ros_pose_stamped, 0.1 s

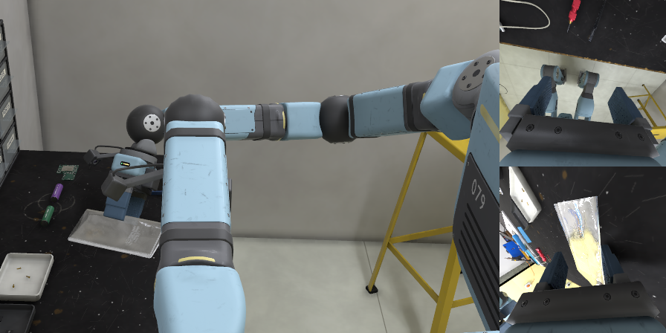R 656 -371 785, 21 62 -76, -24 -72 -65, 56. L 509 -45 967, 0 0 -100, 0 -100 0, 94. Camera 471 736 1540, -3 -86 -50, -100 1 5
right_pose: {position: {x: 0.6557, y: -0.3711, z: 0.7845}, orientation: {x: -0.925, y: 0.154, z: -0.059, w: 0.343}}
right_gripper: {position: 0.0560}
left_pose: {position: {x: 0.5092, y: -0.0448, z: 0.9670}, orientation: {x: 1.000, y: 0.000, z: 0.000, w: 0.000}}
left_gripper: {position: 0.0940}

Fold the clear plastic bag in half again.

right_pose: {position: {x: 0.6546, y: -0.3739, z: 0.7932}, orientation: {x: -0.940, y: 0.157, z: -0.049, w: 0.298}}
right_gripper: {position: 0.0740}
left_pose: {position: {x: 0.5092, y: -0.0447, z: 0.9670}, orientation: {x: 1.000, y: 0.000, z: 0.000, w: 0.000}}
